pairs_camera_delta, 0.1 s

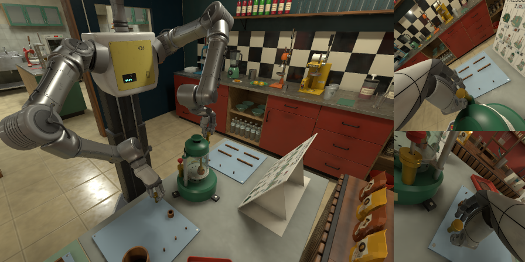R -185 278 825, 1 88 48, 75 32 -58, 39, tips 14 23 134, 26 78 135, 7 78 135, -11 43 71. L 49 10 851, 0 88 48, -59 39 -71, 19, tips 16 -33 134, 26 -68 135, 5 -67 134, -11 -45 61. Base. Camera 700, 0 -88 -48

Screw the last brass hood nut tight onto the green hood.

R: position x=+0 y=+0 z=+0 grip=-1 thumb thumb_x=+0 thumb_y=+1 thumb_z=+0 index index_x=+0 index_y=+0 index_z=+0 middle middle_x=+0 middle_y=+0 middle_z=+0 ring ring_x=+0 ring_y=+0 ring_z=+0 | L: position x=+0 y=-1 z=+0 rotation rx=+0.1 ry=+16.6 rz=+9.2 grip=-14 thumb thumb_x=+1 thumb_y=-20 thumb_z=-6 index index_x=-3 index_y=+11 index_z=-4 middle middle_x=+1 middle_y=+5 middle_z=-2 ring ring_x=+0 ring_y=-1 ring_z=-1 | base forward=+0 left=+0 turn_left=+0.0
